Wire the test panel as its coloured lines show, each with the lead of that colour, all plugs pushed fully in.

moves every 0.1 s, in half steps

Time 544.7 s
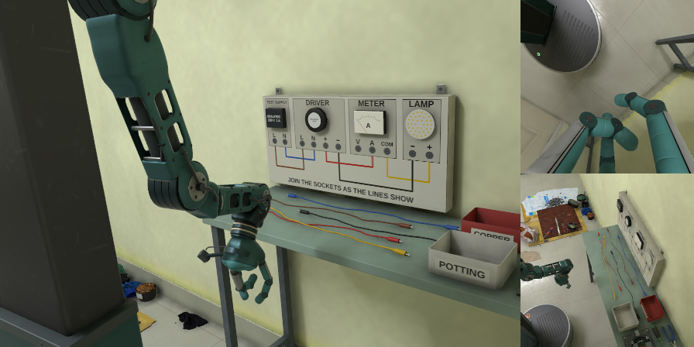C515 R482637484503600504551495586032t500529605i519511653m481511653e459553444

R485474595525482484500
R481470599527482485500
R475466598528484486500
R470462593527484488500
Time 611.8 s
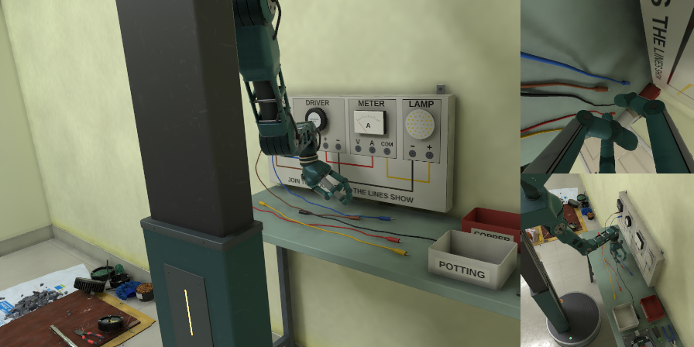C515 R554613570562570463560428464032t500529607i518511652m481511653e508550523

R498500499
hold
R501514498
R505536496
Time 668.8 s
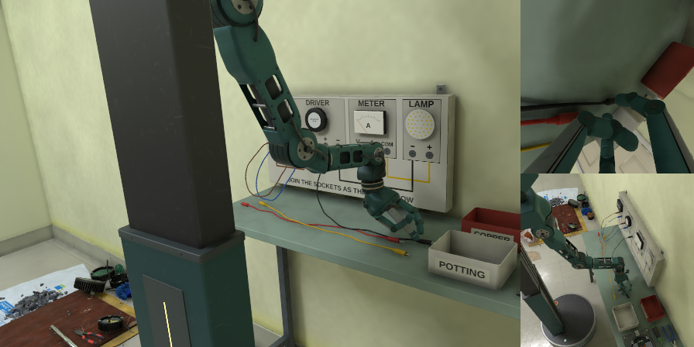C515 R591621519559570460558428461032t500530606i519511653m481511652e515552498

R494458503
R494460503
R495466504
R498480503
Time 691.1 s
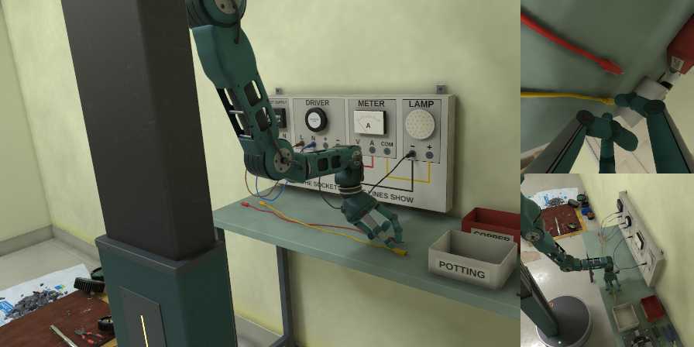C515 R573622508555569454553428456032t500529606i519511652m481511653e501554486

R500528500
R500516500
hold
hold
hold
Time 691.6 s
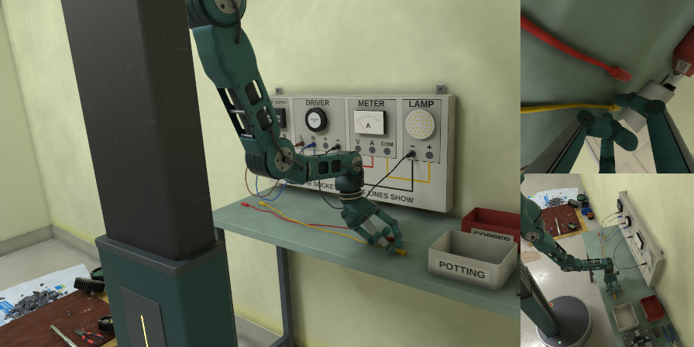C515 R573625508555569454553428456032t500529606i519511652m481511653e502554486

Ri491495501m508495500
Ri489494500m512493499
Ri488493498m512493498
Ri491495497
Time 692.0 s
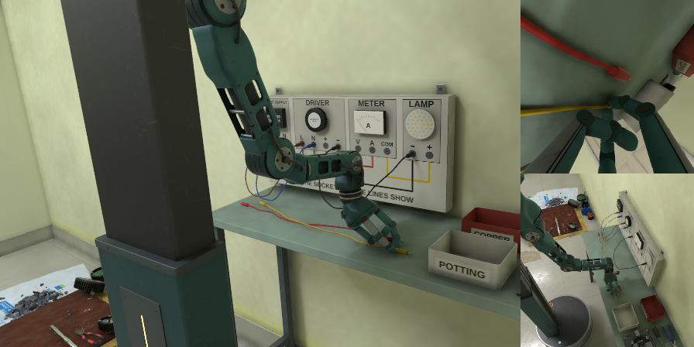C515 R573625508555569454553428456018t500529606i510506653m490506653e502554486

Ri488493495m509495497
Ri485491493m513493495
Ri484491492m516491492
Ri482490489m518490489
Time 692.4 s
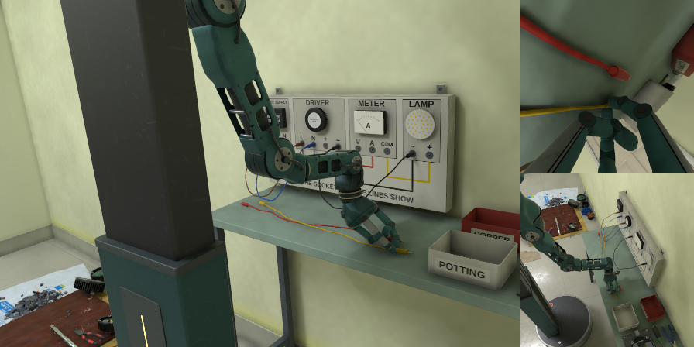C515 R573624508555569454553428456017t500529606i509505654m491505654e502554486

Rt500500499i480488486m520488486
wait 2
R499480497
R499456497
R502438501
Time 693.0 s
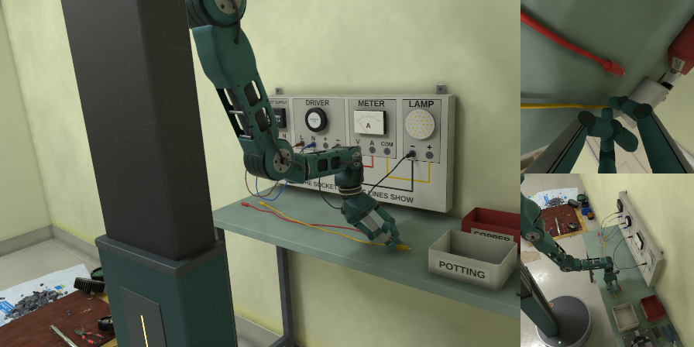C515 R573620508555570454553428456017t500529605i509505654m491505654e501554485

R501434498
R507434492499494502500
R513440485496486503500
R526448471496476503500
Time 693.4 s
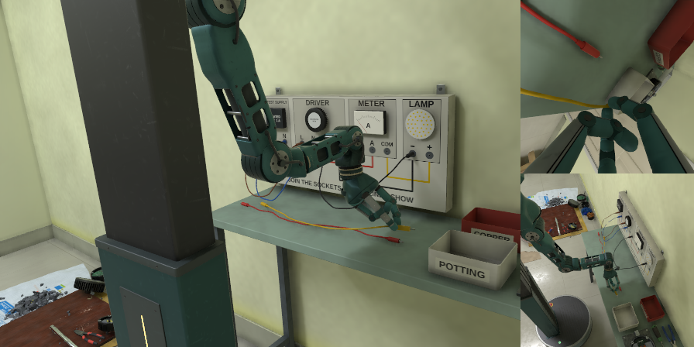C515 R574607507557570456556429458017t500529605i509505654m491505654e500555484

R534454460495468504500
R544460451495464504500
R546462450494462503500
R549464454493462505500
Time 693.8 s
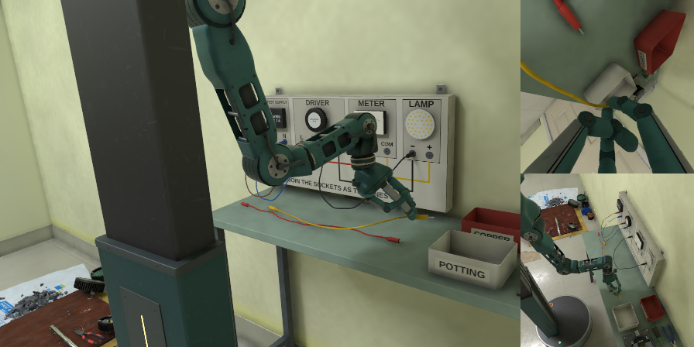C515 R582598498564571469566429476017t500529605i509505654m491505654e500555480

R548464460493462505500
R546466471494462503500
R541470480493462501500
R537470496493462501500
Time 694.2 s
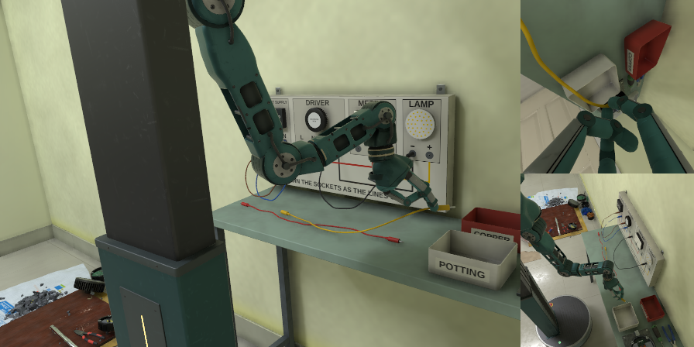C515 R592591492568571485572431498017t500529605i509505654m491505654e505554478

R531472510493462501500
R523476529493462501500
R519478540492462498500
R513480553492462498500
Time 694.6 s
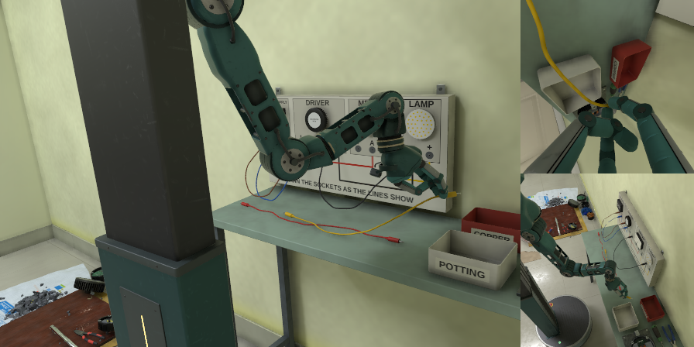C515 R597586497570571500569431521017t500529605i509505654m491505654e510553479

R510480563492462498500
R505480572494462499500
R504480578494462499500
R503482584493462501500
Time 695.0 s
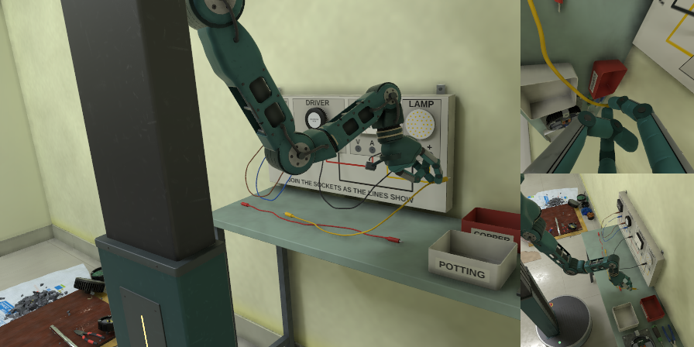C515 R599582512569571516560432542017t500529605i509505654m491505654e513551484

R501482588493462501500
R500484590493462501500
R500484590494464499500
R500486578494468499500
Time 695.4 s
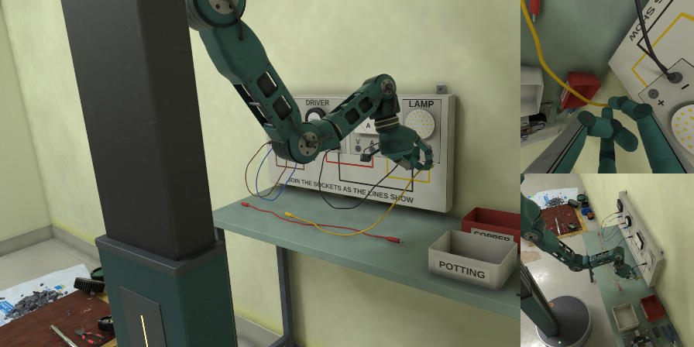C515 R599579530563572529546435560017t500529605i509505654m491505654e517547491

R498490561497474498500
R497494533498486499500
hold
hold
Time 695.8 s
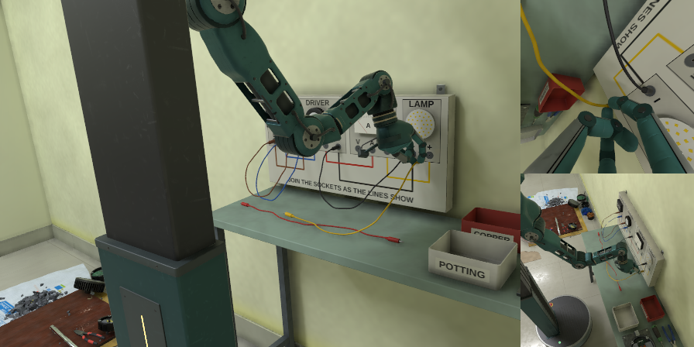C515 R598577539560572535538436567017t500529605i509505654m491505654e519545495

R501500498
hold
R503500502
R512498511
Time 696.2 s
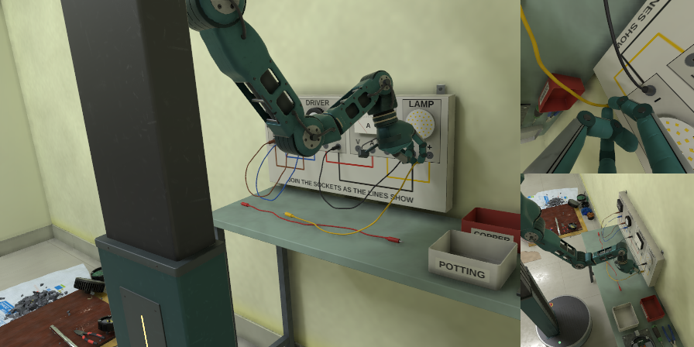C515 R599577539560572535538436566017t500529605i509505654m491505654e519545495

R521496523503500499500
R521496523
R516498516
R512498511
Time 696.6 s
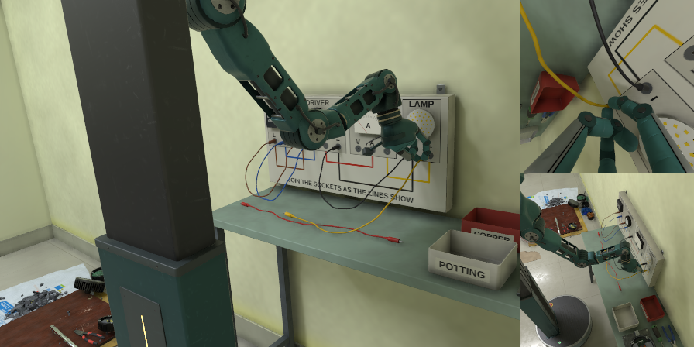C515 R603577543560572536538435566017t500529605i509505654m491505654e522542498

R508500509
hold
R501498503
hold
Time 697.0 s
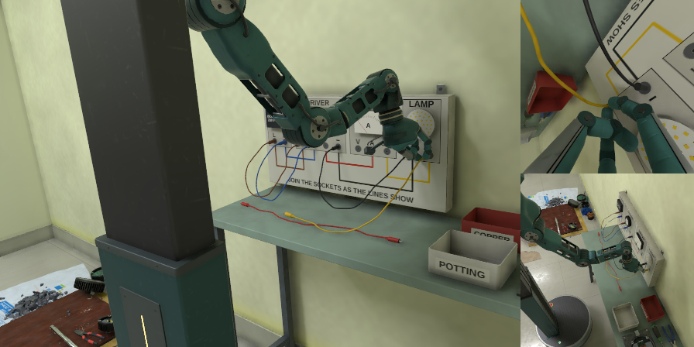C515 R604577544560572536538435566017t500529605i509505654m491505654e523541498

R502500501
hold
R502500501
R503500502503500504500
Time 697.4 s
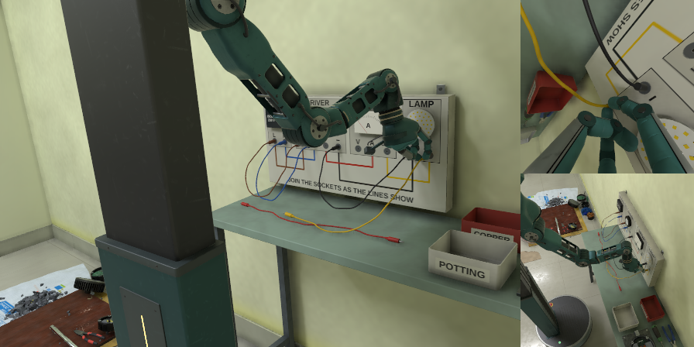C515 R604577544560572536538435566017t500529605i509505654m491505654e523540499

R507500504505500507500
R507500504514500515500
R508500502522498522500
R509498500526498526500
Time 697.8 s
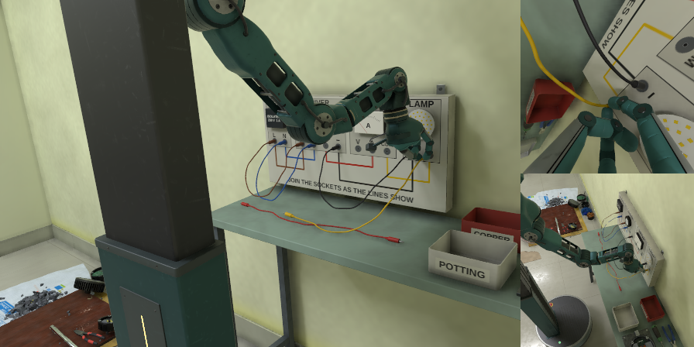C515 R604577544553574542544434560017t500529605i509505654m491505654e527539497

R511498501527500529500
R511500501529500530500
R511500501527500529500
R507500499523500524500
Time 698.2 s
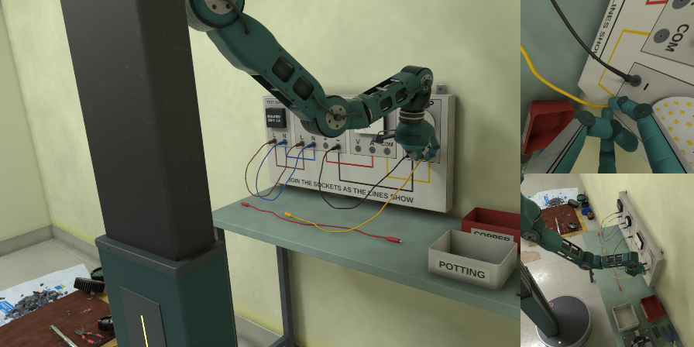C515 R605577544537574557558434548017t500529605i509505654m490506654e535534493

R504500500516500516500
R503500502509500508500
hold
hold
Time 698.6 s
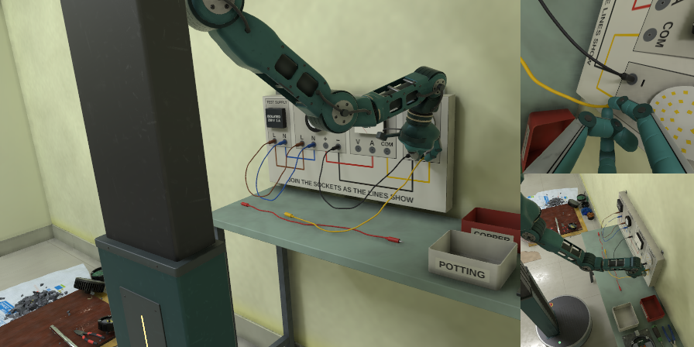C515 R605577544532572562563435542017t500529605i509505654m490506654e538532492

hold
Ri509505500m492505500
Ri510506499m490506499
Rt500500501
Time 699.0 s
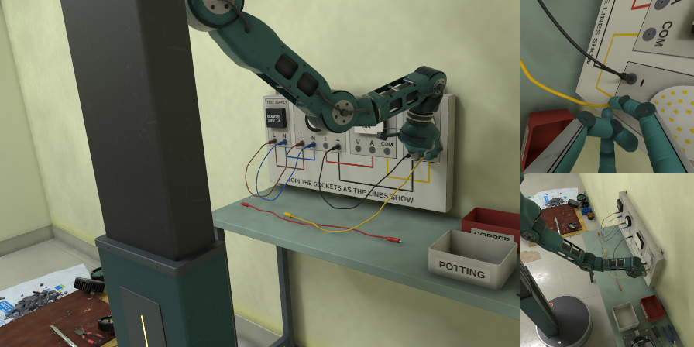C515 R606576545532571562563435542023t500529605i513507653m487508653e538532492

Ri509505500m492505500
Ri503502500m498501500
hold
Ri499499500
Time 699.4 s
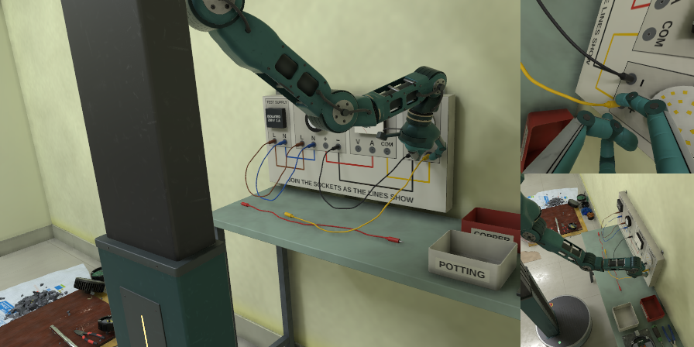C515 R606577545532571562563435542033t500529606i520512653m481511653e538532492

hold
hold
R497508501
R494516499
R494514499499500502500
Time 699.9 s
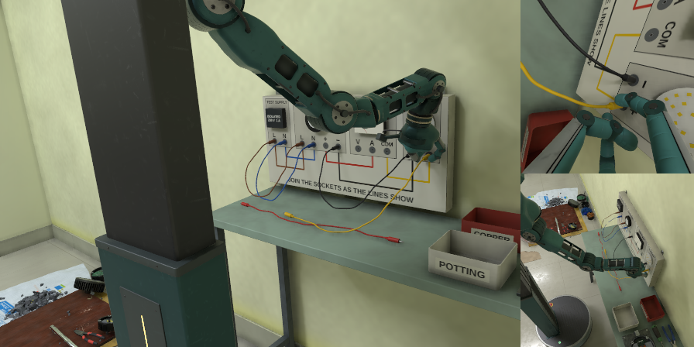C515 R605578545532571562563435542032t500529606i519511653m481511653e537533492

hold
hold
Ri492495500m508495500
Ri489493499m512493499
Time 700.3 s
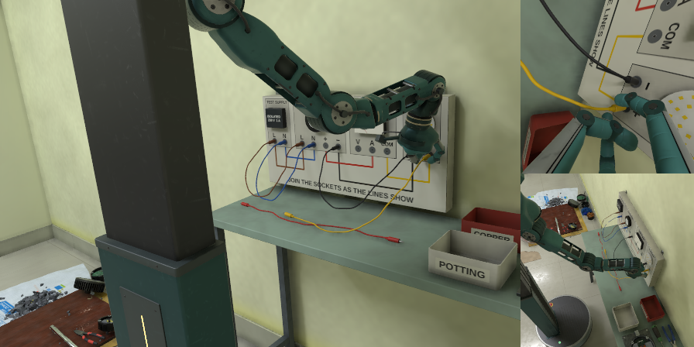C515 R605579545531572562563436543030t500529606i518510653m482510653e537533492

Ri488493498m512493498
hold
Ri493496498m507496497
Ri489494496m511494495
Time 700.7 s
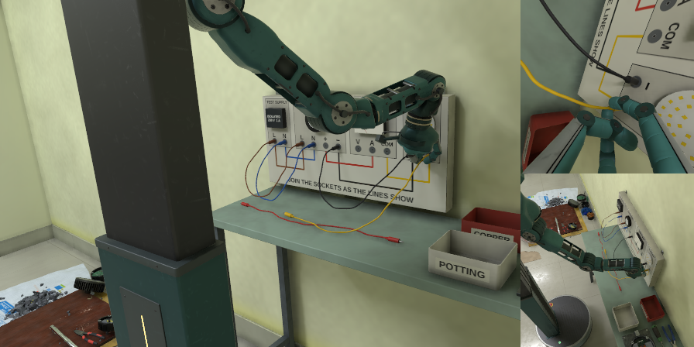C515 R605579545531572562563435543018t500529606i510506653m490506653e537533492

Ri486492493m515492492
Rt500500499i483490491m518490490
Ri481489488m519489488
Ri480489486m520489486
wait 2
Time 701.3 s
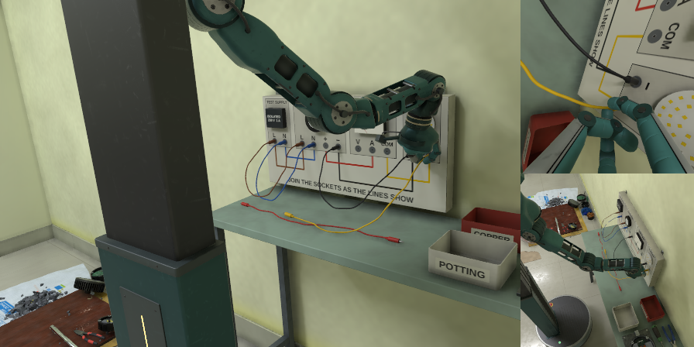C515 R605579545531572562563435543016t500529605i508505653m491505653e537533492

R500496500
R500492500
R503494504
R506498506
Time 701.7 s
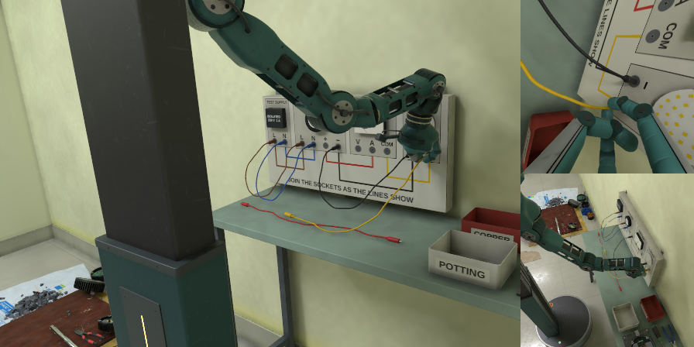C515 R605578545531572562564436543016t500529605i508505653m491505653e537532492

R510498510
R513498514i495497497m505497497
R514498517t500500499i493496495m508495495
R517498519i491495493m511494493
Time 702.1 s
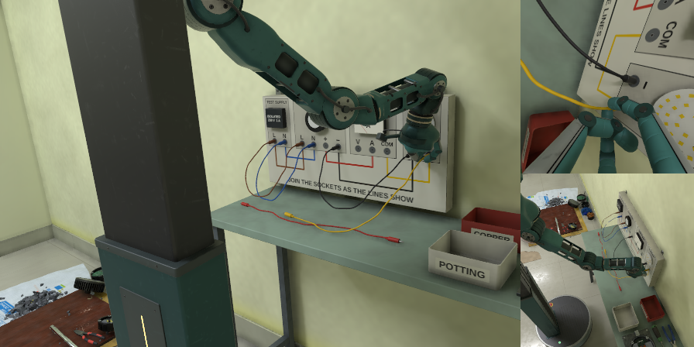C515 R605578545531573562564436543016t500529605i509505652m491505653e539531493

R520498521i488493492m514492491
R521498523t500500501i486492491m516490489
Ri484491491m518490489
hold
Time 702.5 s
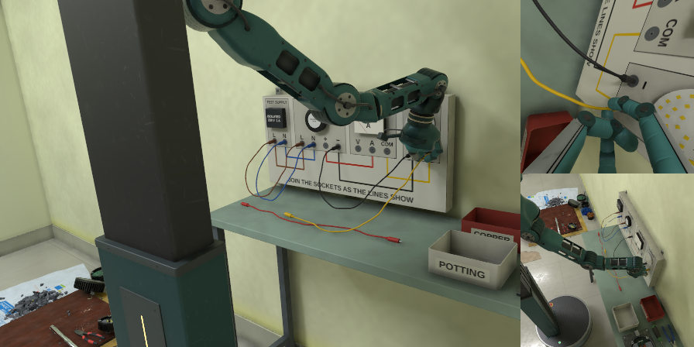C515 R606578546531573561564437543016t500529605i509505651m491505652e540529494

R512498511
R508498507
R503498502
R500498500
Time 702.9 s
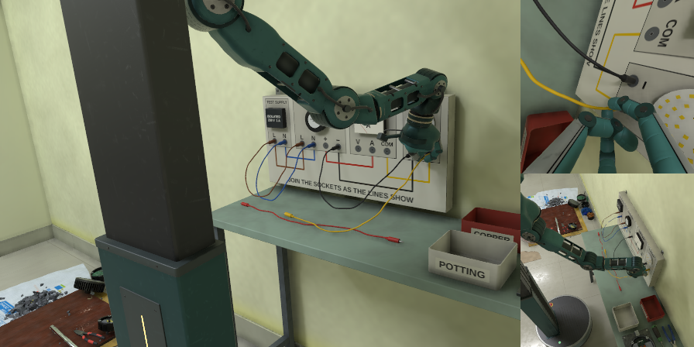C515 R606578546531572562564436543016t500529606i509505652m491505652e539530493

R500498500
hold
Ri494497498m506497498
Ri491495497m508495496
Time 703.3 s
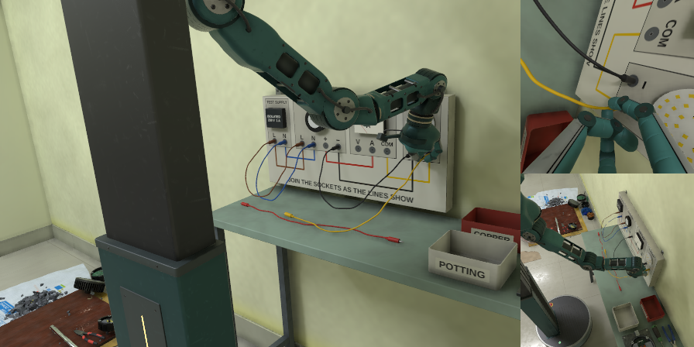C515 R606578546531572562564436543017t500529605i509505653m491505653e538531493

Rt500500501i503502499m496502499
Ri510506499m490506499
hold
Ri510506498m490506498
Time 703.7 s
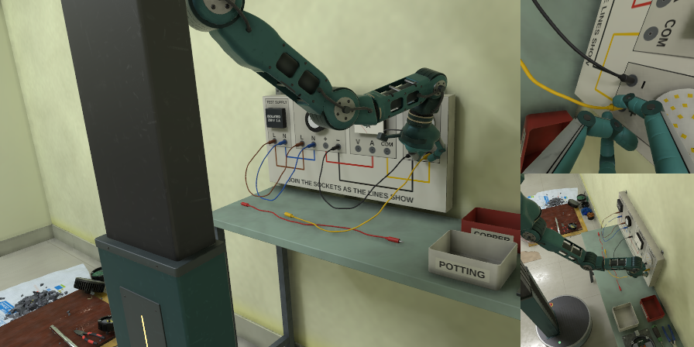C515 R606578546531572562563435543029t500529606i517510652m483510652e539531493

Ri505503500m495503500
Rt500500499i501501501m499501501
Rt500500498m501499501
Rt500500499i498499501m502499501
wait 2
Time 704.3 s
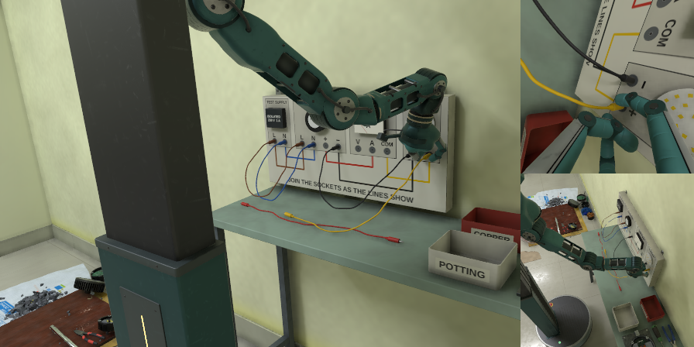C515 R606578546531572562563436543032t500529605i519511653m481511653e538531493

R484488480504500497500t500500501
R468476459507498492500
R455474454512494484500
R446476465515488477500
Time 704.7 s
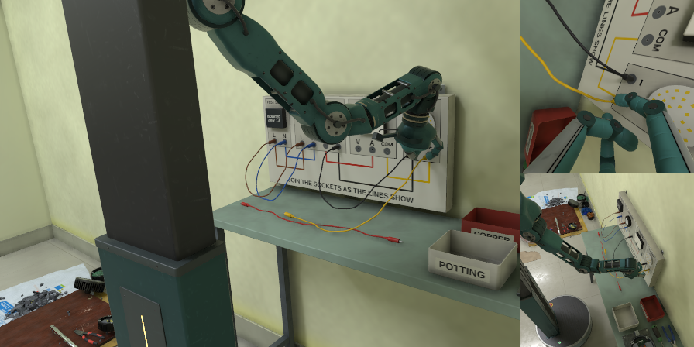C515 R601574540534567565559430541032t500529606i519511653m481511653e531539487

R436484483515478474500
R430492497509470475500
R424502508504466481500
R418512516500464484500
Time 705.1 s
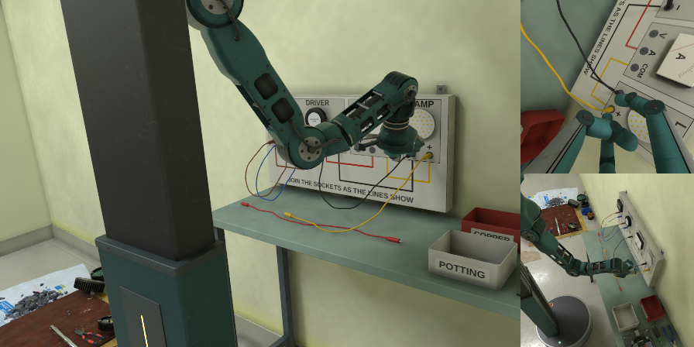C515 R587572538531557576538419544032t500529606i519511653m481511653e518549482

R414522523495462488500
R412530526492462491500
R412534531491462495500
R411538535490462497500
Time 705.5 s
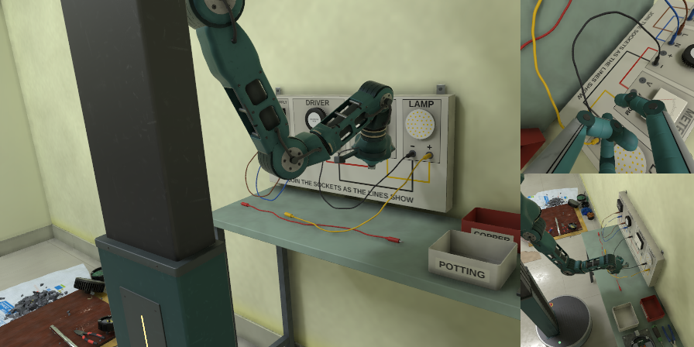C515 R568577544514559580519419556032t500529606i519511653m481511653e508553481

R412542538489462499500
R415546537486462501500
R417546541485462503500
R419546542485462503500
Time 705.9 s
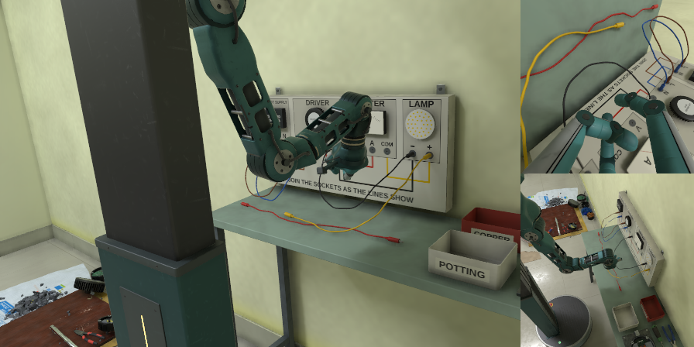C515 R550587551493566575502425566032t500529606i519511653m481511653e502554484

R420550544488464500500
R421554547491464500500
R420558552497462496500
R426558555503460495500
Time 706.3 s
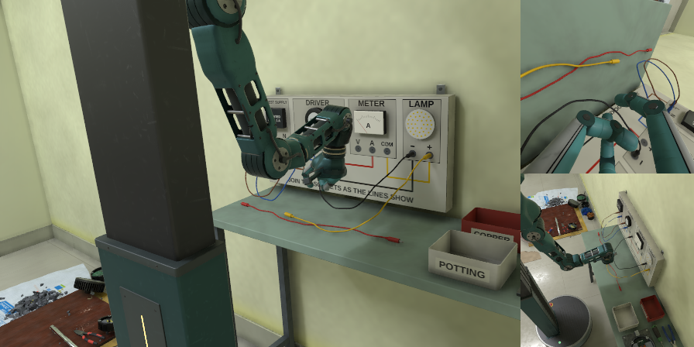C515 R533598561475570566483429569032t500529606i519511653m481511653e499554488

R431560557506460494500
R440558558506462494500
R453550554505468496500
R468540544504474497500
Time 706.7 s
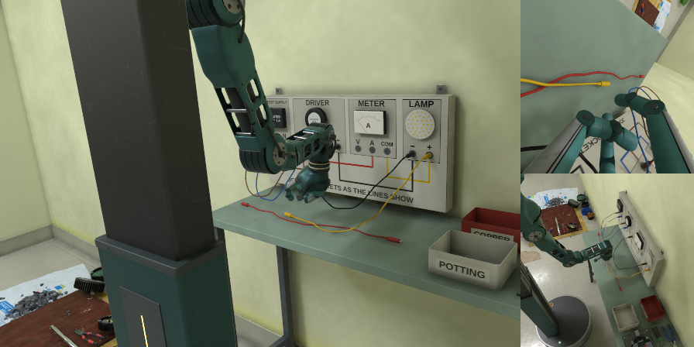C515 R519610573460570560463428559032t500529606i519511653m481511653e498552494

R484522525502486497500
R495508509501496498500
hold
hold
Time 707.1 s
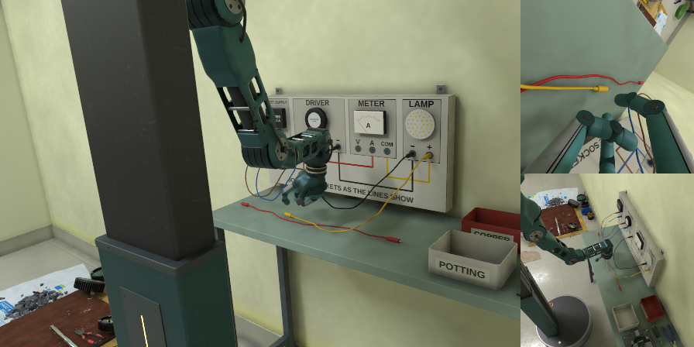C515 R517613576457569558459428556032t500529606i519511653m481511653e499551498

hold
hold
R497524505
R493546508
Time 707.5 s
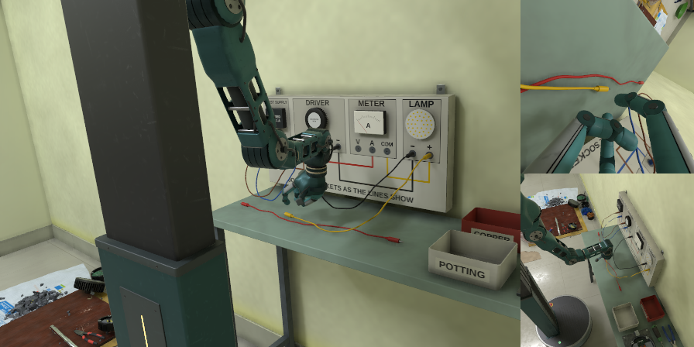C515 R517614576457569558459428556032t500529606i519511653m481511653e499551498

R493550508
R497538505
R498530503
R499524502
